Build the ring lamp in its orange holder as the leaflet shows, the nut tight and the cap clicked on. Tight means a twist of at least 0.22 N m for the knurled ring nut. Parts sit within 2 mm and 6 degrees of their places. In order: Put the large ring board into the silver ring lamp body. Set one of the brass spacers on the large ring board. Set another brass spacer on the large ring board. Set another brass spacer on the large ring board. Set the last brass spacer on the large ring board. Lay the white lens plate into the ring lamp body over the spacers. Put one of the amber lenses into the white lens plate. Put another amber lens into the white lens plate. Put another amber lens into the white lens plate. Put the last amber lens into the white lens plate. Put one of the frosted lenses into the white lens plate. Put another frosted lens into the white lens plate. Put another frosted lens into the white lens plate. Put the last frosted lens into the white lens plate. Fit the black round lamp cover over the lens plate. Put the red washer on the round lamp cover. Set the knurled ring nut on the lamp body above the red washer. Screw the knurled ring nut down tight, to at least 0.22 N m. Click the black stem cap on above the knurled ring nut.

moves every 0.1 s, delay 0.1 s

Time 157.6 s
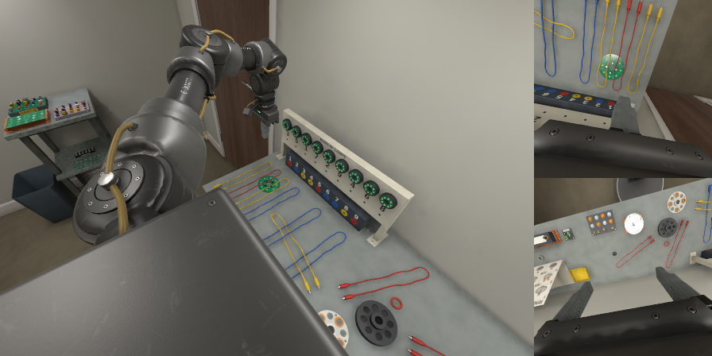C547 R625574232500600500442500582110e617497171 L496634429500600500442500582000e463546381 E555547

L487509488
L481515482
L476519477
L470525473
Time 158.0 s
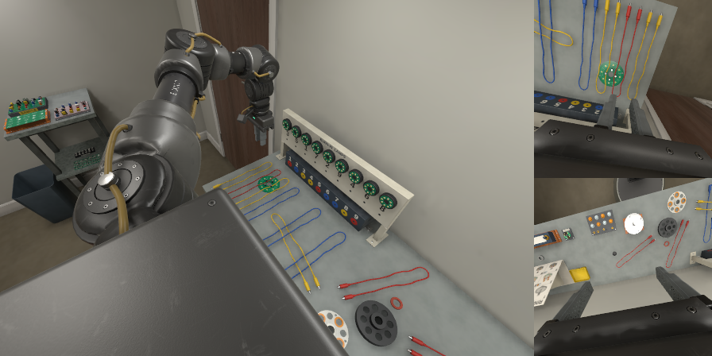C547 R625574232500600500442500582110e617497171 L490640423500600500442500582024e452548380 E555547

L467529470
L466531468
L466532467
L466533467
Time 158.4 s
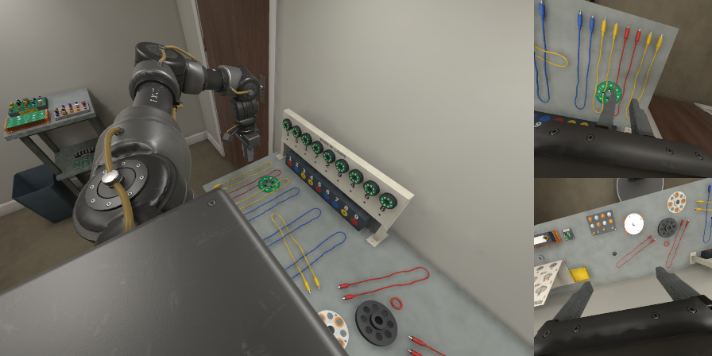C547 R625574232500600500442500582110e617497171 L477651411500600500442500582024e436554376 E555547

L466533468
L467533469
L469533470
L474532474
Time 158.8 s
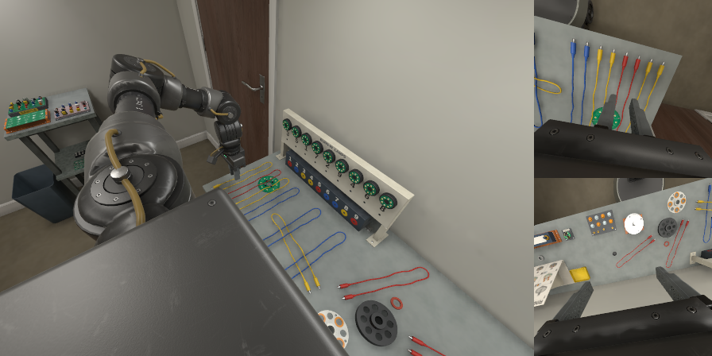C547 R625574232500600500442500582110e617497171 L465665399500600500442500582024e424558372 E555547

L478532479
L484532485
L489532490
R500500500 L494526494
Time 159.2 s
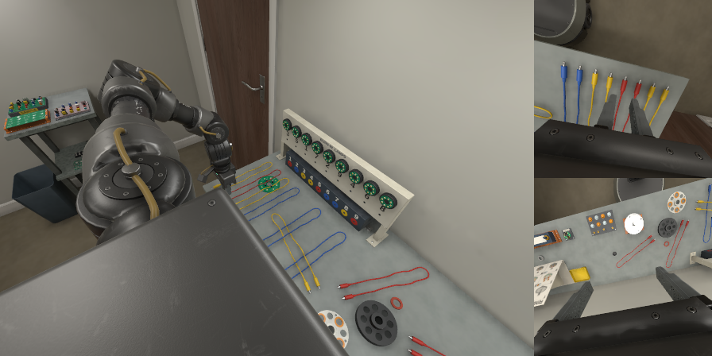C547 R625574232500600500442500582110e617497171 L458677393500600500442500582024e424560371 E555547

L497519497e507509502
L499510499e502507500
Le501504500
hold
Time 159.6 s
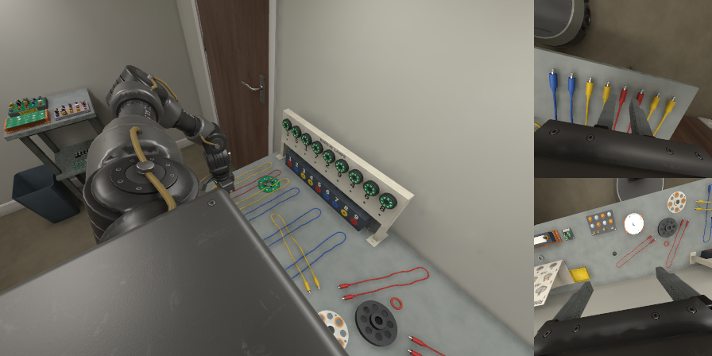C547 R625574232500600500442500582110e617497171 L457683392500600500442500582024e425563372 E555547

hold
hold
L500500500
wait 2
L500508500
L500516500
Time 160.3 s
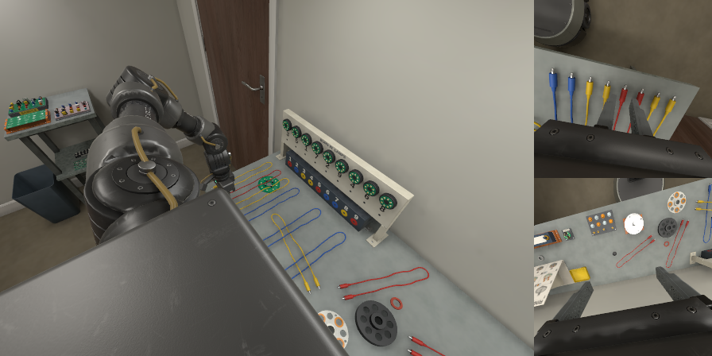C547 R625575232500600500442500582110e617497171 L457683392500600500442500582024e426564372 E555547

L499519500
L500516500
L500509500
hold
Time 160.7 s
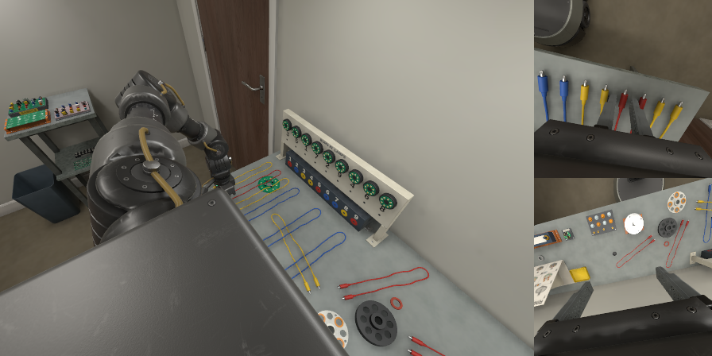C547 R625575232500600500442500582110e617497171 L457690392500600500442500582024e430567373 E555547

L500500500
L500500500500501500485
hold
hold
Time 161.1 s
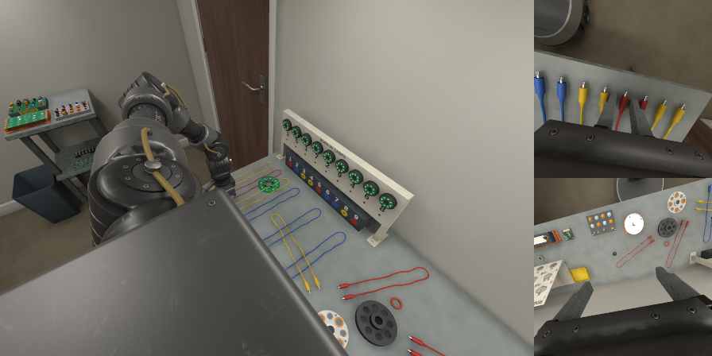C547 R625575232500600500442500582110e617497171 L457690392500600500443500582024e430567373 E555547

hold
hold
hold
L500498500
L501490501
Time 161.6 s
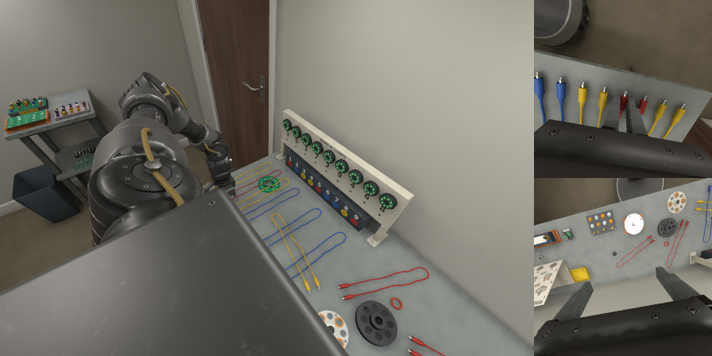C547 R625575232500600500442500582110e617497171 L457690392500600500443500582012e430567373 E555547

L502480502
L506467505
L509456508
L512455509
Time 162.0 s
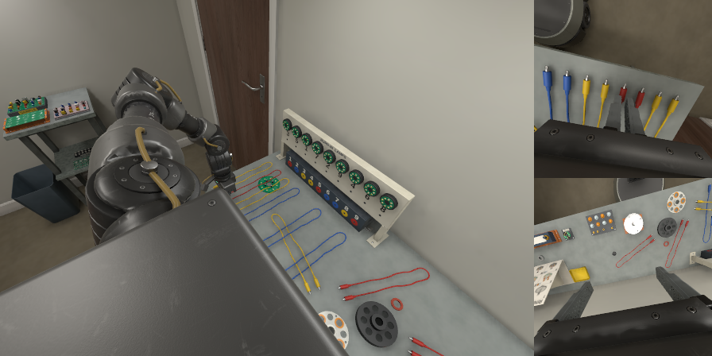C547 R625574232500600500442500582110e617497171 L459681393500600500443500582008e426563372 E555547

L510469508
L506486506
hold
hold
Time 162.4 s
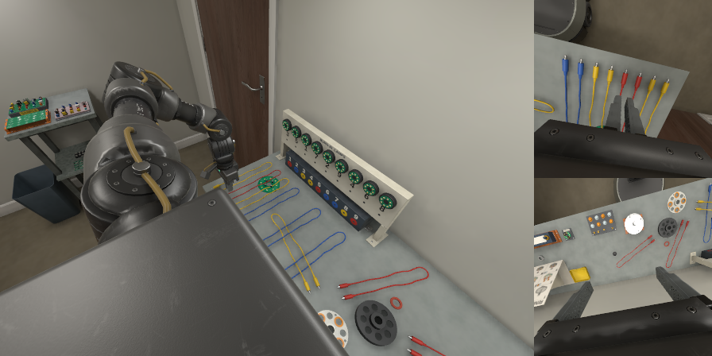C547 R625575232500600500442500582110e617497170 L461673396500600500443500582008e424561371 E555547

hold
hold
L501499500500503500500
L503500502500507500540
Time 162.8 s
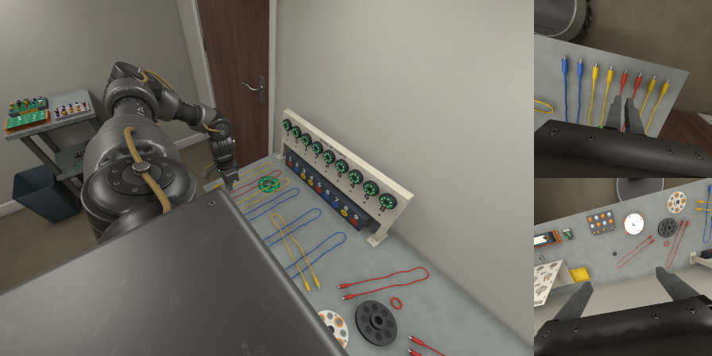C547 R625575232500600500442500582110e617497171 L461673396500600500444500583008e424561372 E555547

L506500504500513500540
L509500505500517500540
L513500506500520500540
L516500507500521500532
